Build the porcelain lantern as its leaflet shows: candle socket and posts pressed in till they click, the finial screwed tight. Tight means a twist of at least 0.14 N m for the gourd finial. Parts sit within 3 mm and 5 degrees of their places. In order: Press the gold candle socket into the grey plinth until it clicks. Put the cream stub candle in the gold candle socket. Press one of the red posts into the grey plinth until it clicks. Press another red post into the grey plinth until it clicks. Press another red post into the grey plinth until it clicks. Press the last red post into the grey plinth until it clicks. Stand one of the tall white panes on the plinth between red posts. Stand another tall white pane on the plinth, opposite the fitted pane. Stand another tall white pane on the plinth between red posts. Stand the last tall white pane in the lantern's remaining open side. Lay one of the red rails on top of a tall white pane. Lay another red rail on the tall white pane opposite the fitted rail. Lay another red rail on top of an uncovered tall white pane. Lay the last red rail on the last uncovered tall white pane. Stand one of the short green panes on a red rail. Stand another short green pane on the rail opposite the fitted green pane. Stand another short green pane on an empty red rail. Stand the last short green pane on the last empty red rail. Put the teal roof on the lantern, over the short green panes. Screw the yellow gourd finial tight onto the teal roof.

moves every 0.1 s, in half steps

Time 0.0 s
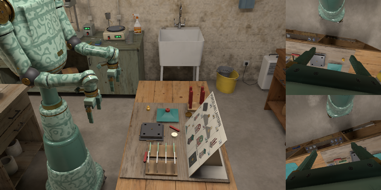C533 R429692496500600501516499599110e356632499 L447688567500600499515501599110e384629603

hold
Le509500514
L500498500e524496538
Le535492552
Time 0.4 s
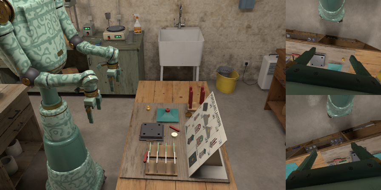C533 R429692496500600501516499599110e356633499 L447688567501600500515500599110e386629607

Le539486553
Le543482550
L500500500e546476548
Le548474543
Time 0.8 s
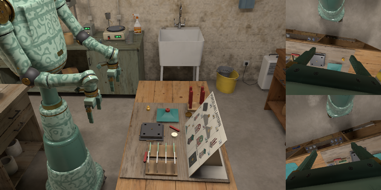C533 R429692496500600501516499599110e356632499 L447688567501600500516500599110e395625617

Le549468539
Le548466535
Le549462531
Re498500492 Le543464522
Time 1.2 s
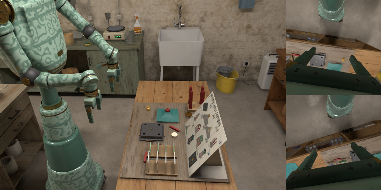C533 R429692496500600501516499599110e356633499 L447688567501600500515500599110e406618625

R500498500e499500464
Re501498436
Re506494427
R500498500e509490425
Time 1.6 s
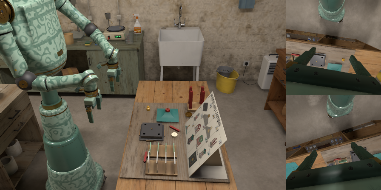C533 R429692496500600500515500599110e357632488 L447688567500600499516501599110e409616626

Re515486423
Re520480427
R500500500502500500500e522474428
Re527468431
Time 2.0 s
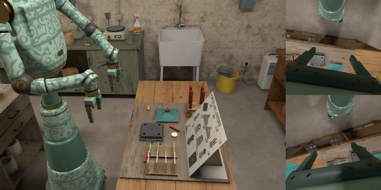C533 R429692497500600500515500599110e361628472 L447688567500600499516501599110e409616626

Re532466436
R500498500e533462444
Re537460450
R500484500e528466458 L500486502
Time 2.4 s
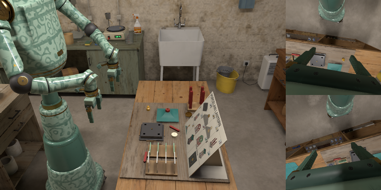C533 R429691496500600500516500599110e368620460 L447688567500600499516501599110e409616626

R498464498e514478471 L498464502
R498434500 L498434500
R500406500 L500408498
R500392502 L500392500
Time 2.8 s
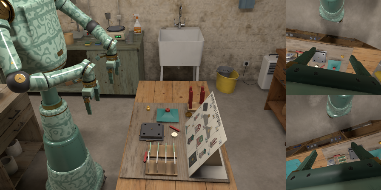C533 R429675496501600501516499599110e370615453 L447672567501600499516501599110e411612630

R502388500e527456464 L500386500
R502384500e535446462 L502384500
R500382500 L502384500
R500384500 L500386498
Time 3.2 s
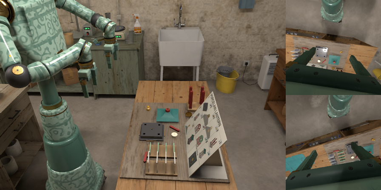C533 R429650496501600501515499599110e377604445 L448647567501600499516501599110e419602634

R500390502 L498388500
R500406502 L498406500
R500434500 L500434500
R500462500 L500462500
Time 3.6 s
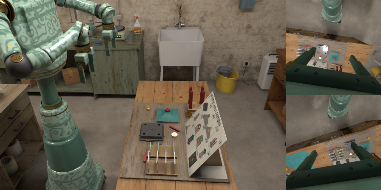C533 R429633496501600500516499599110e384592441 L447629567500600499516501599110e427589636

R500484500 L498484500500500500500
L498496500
hold
hold
B501500500
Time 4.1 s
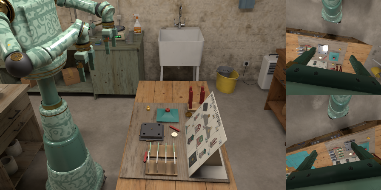C533 R429632496500600501515499599110e384590440 L447628567500600499516501599110e428587636

B503500500
R500498500 B506501500
B509501500
B511501501
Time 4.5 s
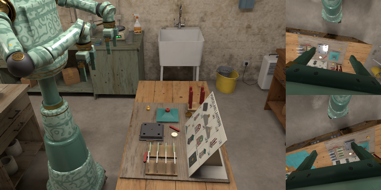C533 R431631496500600501515499599110e387590440 L449628567501600499516501599110e430587636

B514502501
B517502501
B520502501
B522502501
